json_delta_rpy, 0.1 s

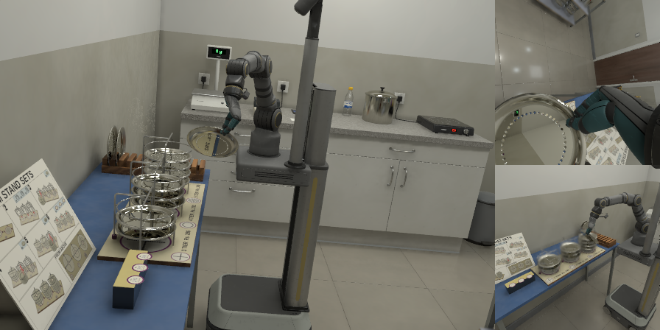R 240 507 1142, 42 -2 -91, -41 88 -21, 0, tips 14 33 105, 14 44 105, 3 43 104. Base. Camera 240 2097 1511, -5 -96 -29, -99 2 10

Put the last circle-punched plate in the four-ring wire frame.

{"arm": {"position": {"x": -15.0, "y": -1.7, "z": -16.9}, "rotation": {"roll": -4.1, "pitch": -2.7, "yaw": 6.7}, "middle": {"middle_x": 0.9, "middle_y": 1.1, "middle_z": 0.5}}}
